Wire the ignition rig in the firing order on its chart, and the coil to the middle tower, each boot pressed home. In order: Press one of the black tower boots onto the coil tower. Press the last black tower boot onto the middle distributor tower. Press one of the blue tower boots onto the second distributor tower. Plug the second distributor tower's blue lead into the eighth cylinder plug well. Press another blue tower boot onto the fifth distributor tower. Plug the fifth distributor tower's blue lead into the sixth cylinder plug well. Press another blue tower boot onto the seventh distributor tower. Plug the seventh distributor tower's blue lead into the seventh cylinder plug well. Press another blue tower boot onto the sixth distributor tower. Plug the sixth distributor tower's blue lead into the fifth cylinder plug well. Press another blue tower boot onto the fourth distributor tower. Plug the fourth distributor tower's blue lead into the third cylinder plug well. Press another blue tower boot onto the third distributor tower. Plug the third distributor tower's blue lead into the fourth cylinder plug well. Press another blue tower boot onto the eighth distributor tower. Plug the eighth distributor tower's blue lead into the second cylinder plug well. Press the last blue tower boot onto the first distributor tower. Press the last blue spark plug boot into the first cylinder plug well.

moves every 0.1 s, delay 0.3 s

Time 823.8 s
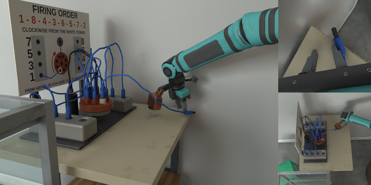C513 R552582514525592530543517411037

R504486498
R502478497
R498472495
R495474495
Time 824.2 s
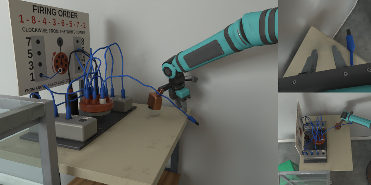C513 R552581514525592530543517411037

R495479496
R498487497
hold
hold
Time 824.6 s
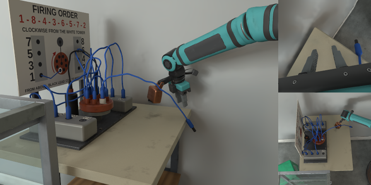C513 R551573513525592530543517411037

hold
hold
hold
hold
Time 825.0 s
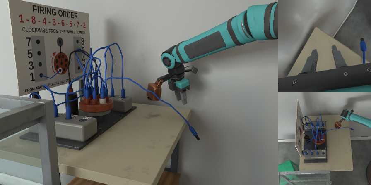C513 R551571513525592530543517411037

hold
hold
hold
hold
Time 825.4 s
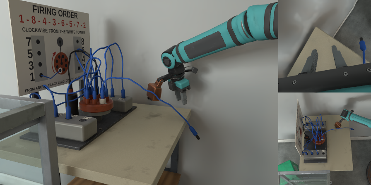C513 R551571513525592530543517411037

hold
hold
hold
hold
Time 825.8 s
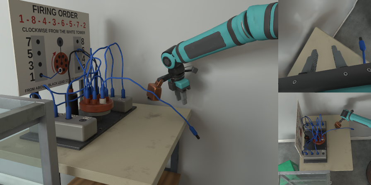C513 R551571513525592530543517411037

R500498499
R502499498500501501492
R505500495498502504500
R509501491497504509500
